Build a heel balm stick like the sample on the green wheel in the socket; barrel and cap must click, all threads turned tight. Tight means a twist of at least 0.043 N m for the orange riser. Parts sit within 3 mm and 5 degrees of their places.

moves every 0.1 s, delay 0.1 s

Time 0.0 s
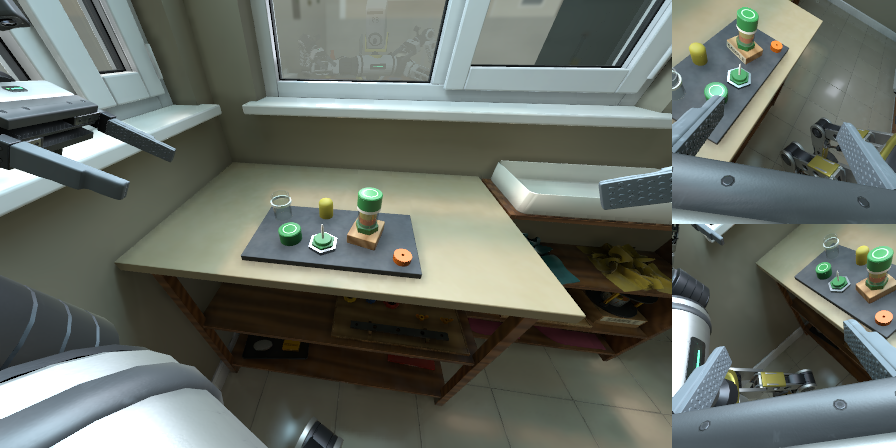C539 R541518275425551542558519580110e616551234 L444530315581557511520490402110e380538252

hold
R500497500 L500497500
R500491500e500491500 L500491500e500491500
R500483500e500483500 L500483500e500483500
R500477500e500477501 L500477500e500478501
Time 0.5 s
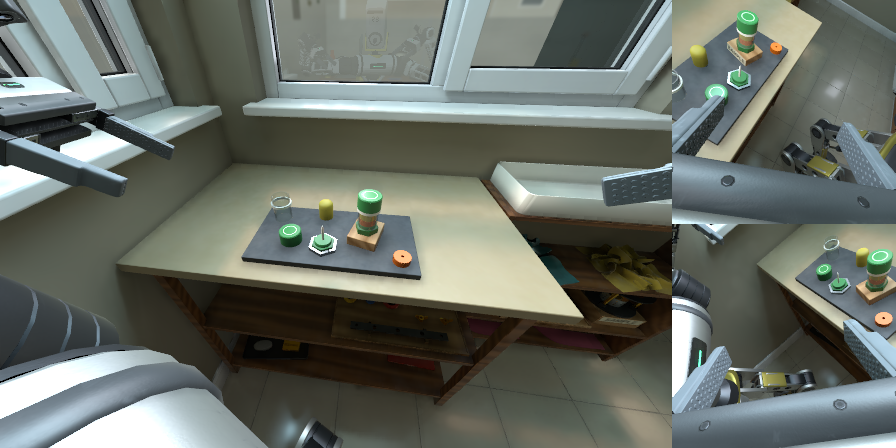C539 R539516274425551542557519580110e614549233 L442527313581557511520490402110e378536250

R500475500e500476502 L500475500e500478502
R500476500e500477501 L500476500e500478501
R500479500e500478499 L500478500e500478500
R500480500e500479499 L500480500e500479499
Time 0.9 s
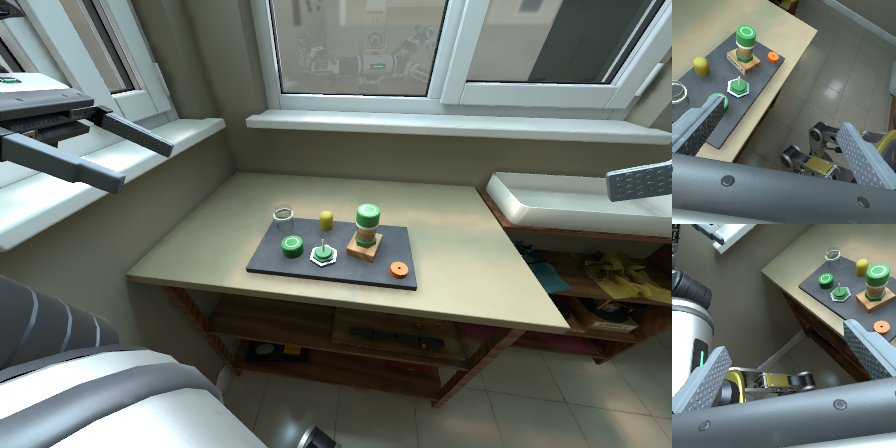C540 R539515273425551543558519579110e613548232 L443527314581557510519490402110e378536252

R500483500e500483498 L500483500e500480497
R500490500e500489497 L500490500e500486496
hold
hold
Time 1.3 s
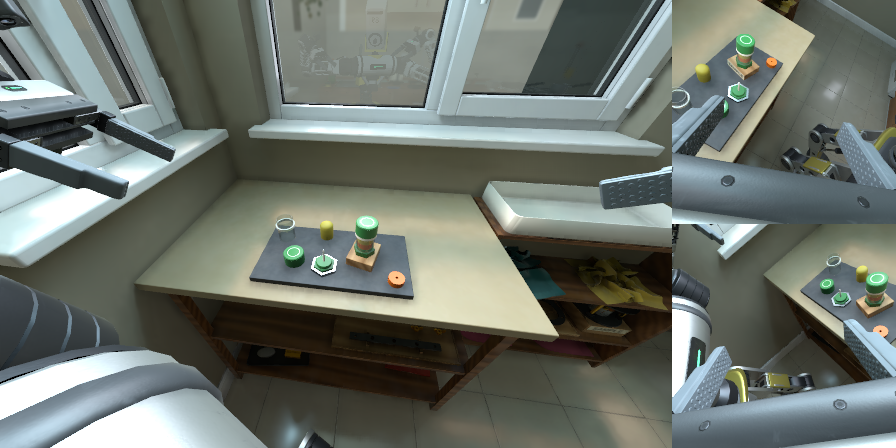C539 R542519273426551543558519579110e617552231 L446531313581557510519490402110e381538251

hold
hold
hold
B500500495
B500500480
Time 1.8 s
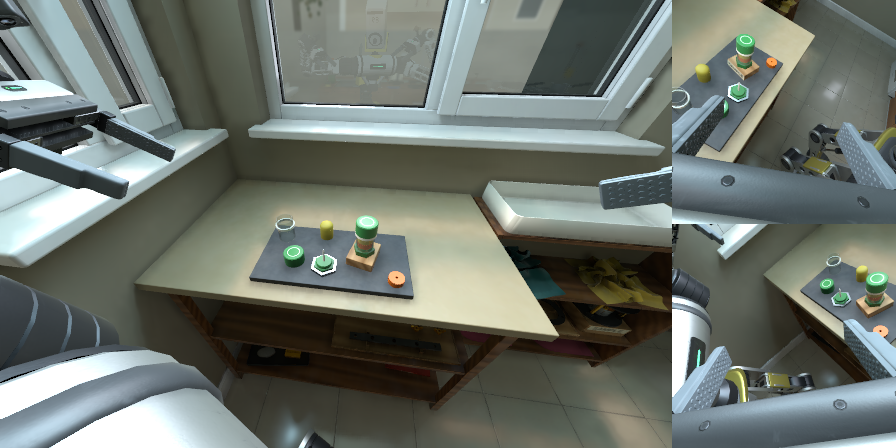C539 R542519273426551543558519579110e617552231 L446530313581557510519490402110e381539251

B500500463
B500500452
R501500500 L501500500 B500500452
B500500463
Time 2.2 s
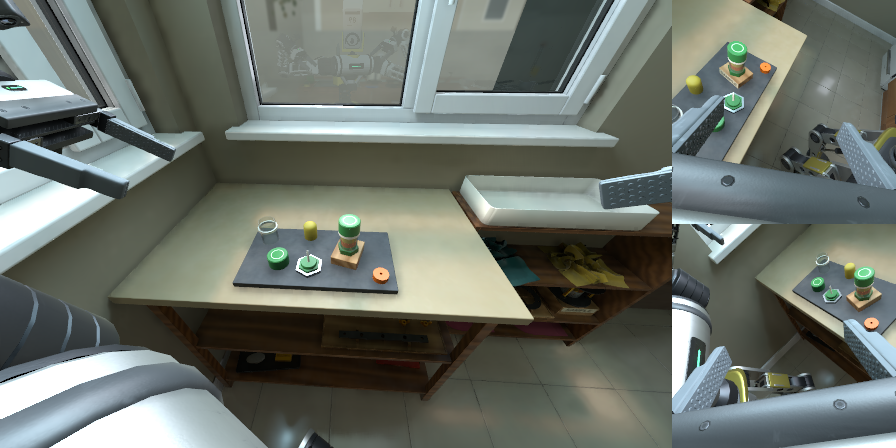C539 R542520273427551545560519578110e615553230 L447532317582557508516490402110e380540256

B500500481
hold
hold
hold
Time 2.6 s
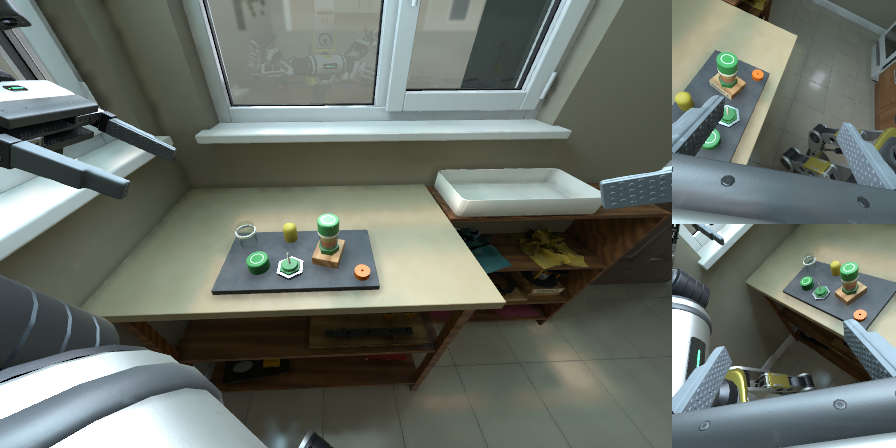C539 R541513273425551541557519580110e617546233 L445524312581557512521490403110e381532248

hold
L507506503498497502460
L516514506496494504460
L524521509494490506464
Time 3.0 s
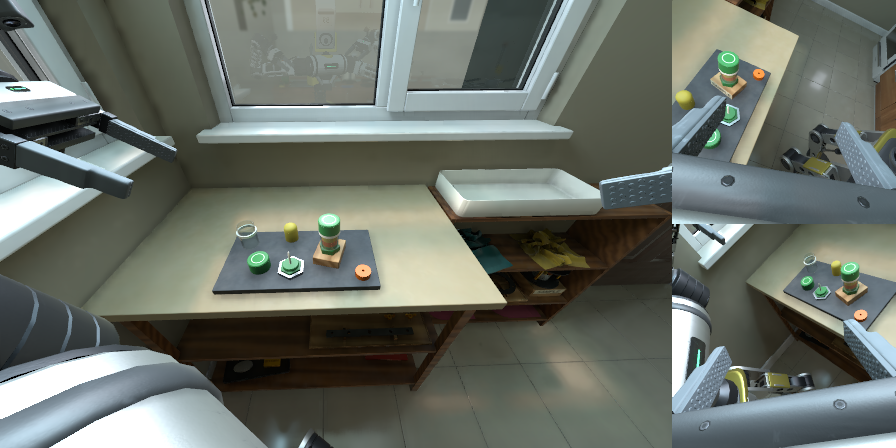C539 R542513273425551541557519580110e617546233 L447526313580559513524489404077e381531249

L529525512493487508500
L531527513492486509500
L532528513492486509500
L533529513492486509500
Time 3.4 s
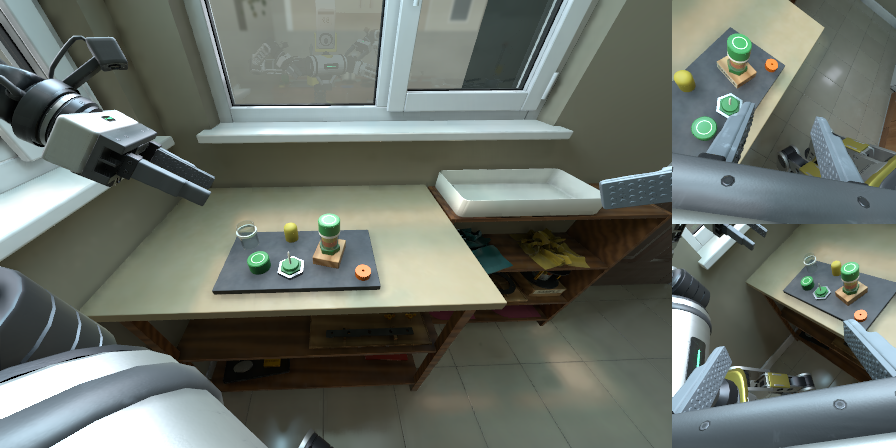C539 R542513273425551541557519580110e617546233 L460538319569570519543482412056e380522256

L533529513492486509500e505484546
L533529513492485508500e509493555
L533529513492485508500
L533528512492485509500
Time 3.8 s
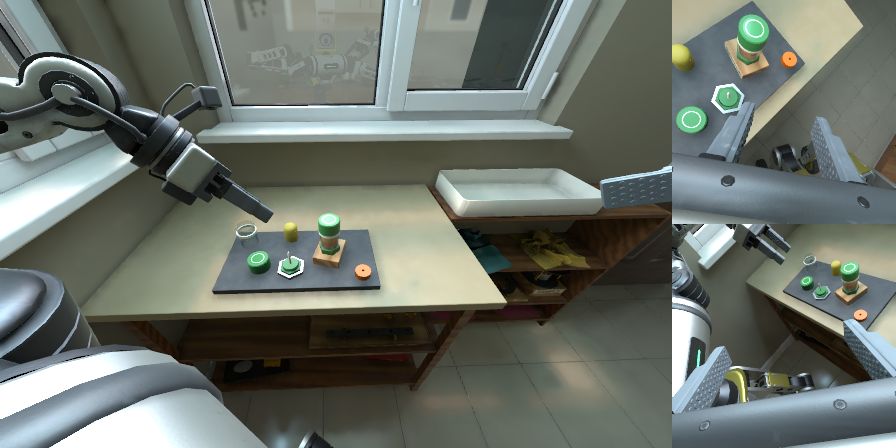C539 R542513273425551541557519580110e617546233 L473549324556580522561479423056e382518272

L533528512491485509500
L533528513491485508500
L533528512492485509500
L533528511492485509500
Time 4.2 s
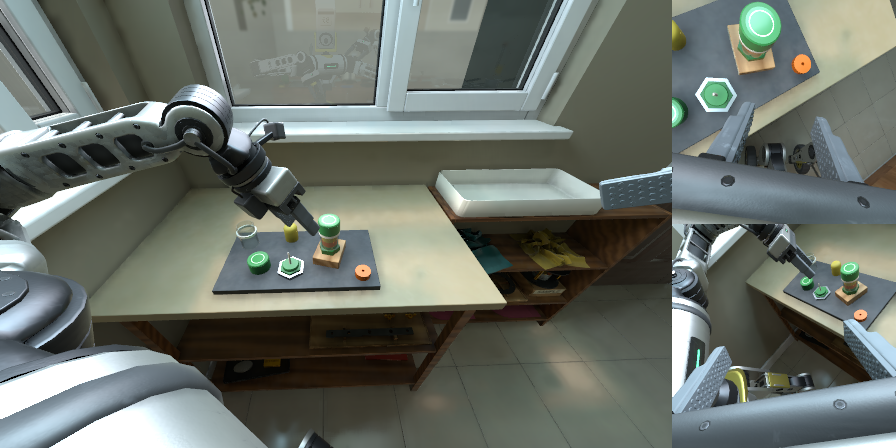C539 R542513273425551541557519580110e617546233 L489563330538590521580479444056e402533310

L534528511492486509500
L533528511492486509500
L533528510492486509500
L533528509492486508500e550514517
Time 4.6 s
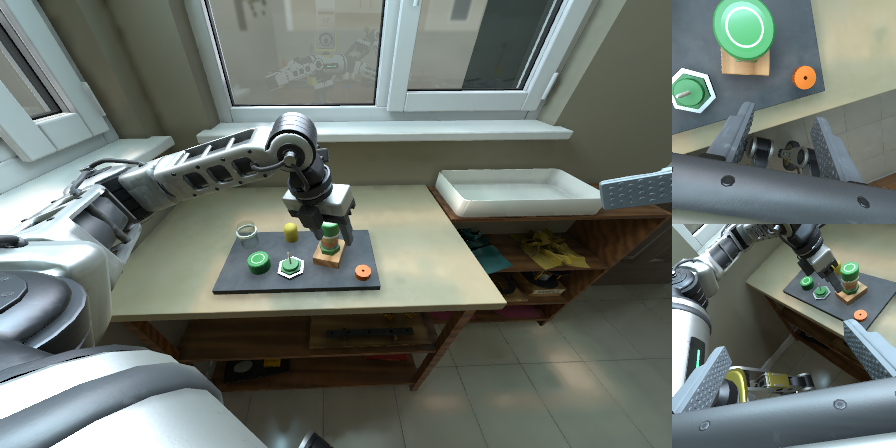C539 R542513273425551541557519580110e617546233 L502574334522596516592485463056e420541322

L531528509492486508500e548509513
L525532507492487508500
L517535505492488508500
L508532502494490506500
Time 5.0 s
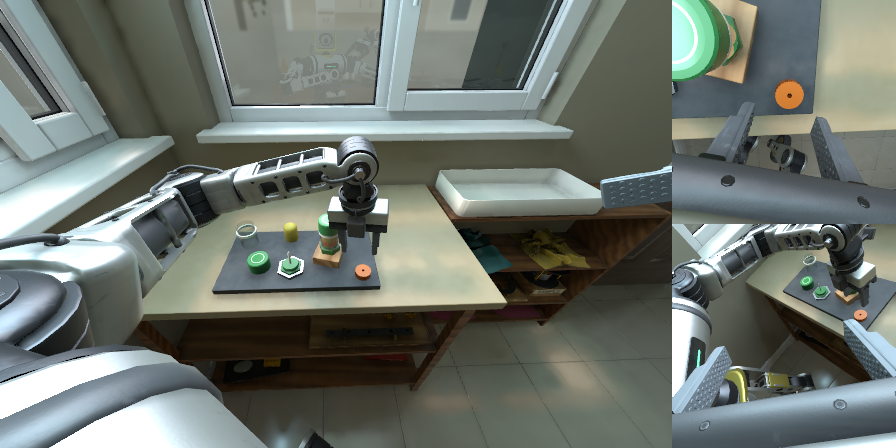C539 R542513273425551541557519580110e617546233 L516590339505600505599495487056e444548328

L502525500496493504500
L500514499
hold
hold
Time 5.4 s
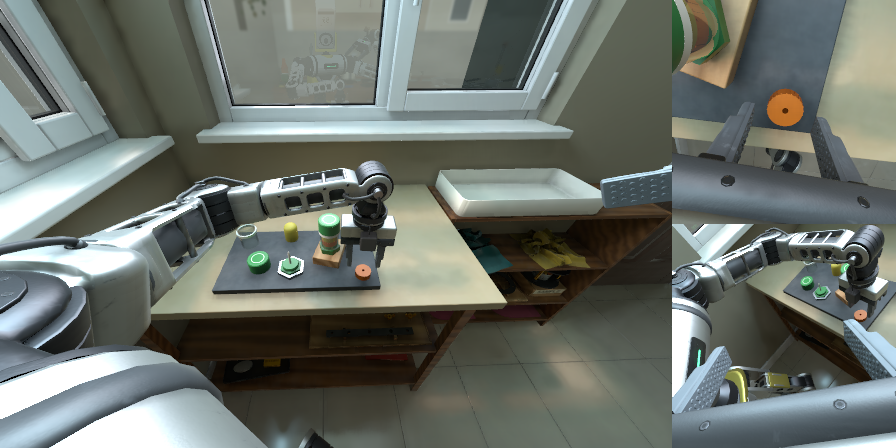C539 R542513273425551541557519580110e617546233 L517598339500600500600500496056e446551327

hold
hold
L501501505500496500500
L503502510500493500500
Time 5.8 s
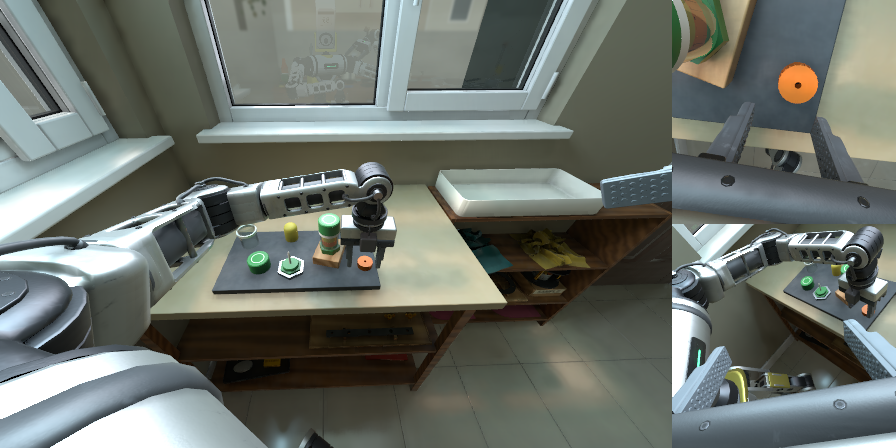C539 R542513273425551541557519580110e617546233 L517598339500600500600500496056e446551327

L504507512500491500500
L503513510500490500500
L502517505500491500500
L501515502501493500500
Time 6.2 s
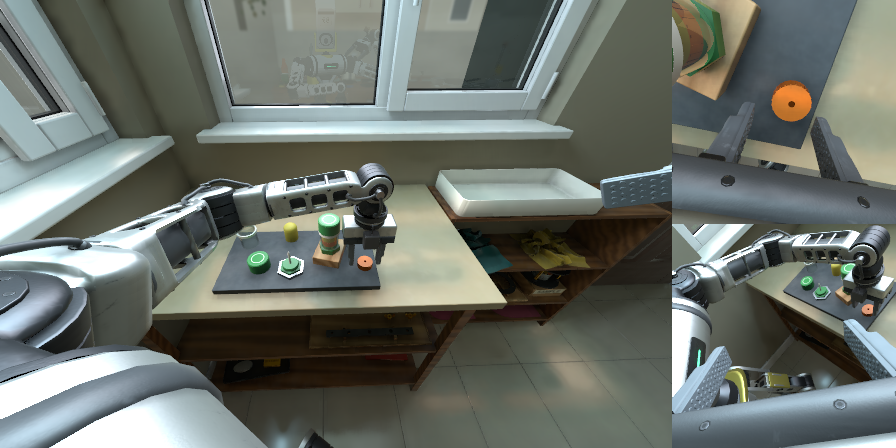C539 R542513273425551541557519580110e617546233 L518602343500600500600500509056e448552327

L500509501
L500503500
hold
hold
